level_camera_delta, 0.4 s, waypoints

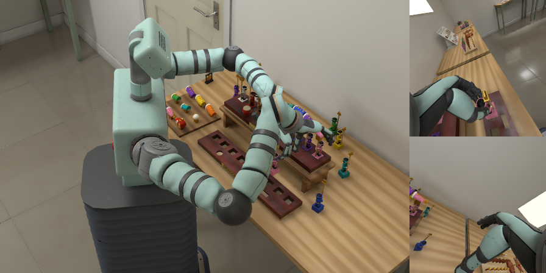R 294 987 1058, 17 98 2, 98 -17 12, 81, tips 13 -10 103, 20 89 104, 5 90 105. L 216 1167 1202, -30 94 -13, -79 -17 59, 15, tips 13 -25 104, 20 -53 105, 6 -52 105. Base. Camera 1381, -1 67 74, 100 2 0

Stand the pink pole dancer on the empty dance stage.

R501500499500500500500t500500500i500500500 L551575466499501500485t500490497i499505499m500505498 B500500500
